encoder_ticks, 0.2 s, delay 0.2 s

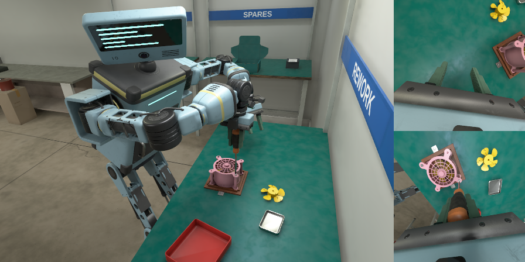R joints 118 5 -85 83 -86 100 -17, 471 28 232, 1 -7 -100, 100 10 0, 29. L joints 95 87 -85 132 -109 55 23, 418 340 126, 43 -22 -87, -46 -89 0, 55. Torso joints 449. Base. Camera 853 -707 751, -53 69 -49, 81 58 -6
3385,2104,1083,2997,1069,3188,1857,29,3128,3039,1082,3552,807,2671,2304,55,449,0,0,2048

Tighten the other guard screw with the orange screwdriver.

3376,2116,1095,3027,1039,3175,1253,0,3128,3039,1082,3552,807,2671,2304,55,449,0,0,2048
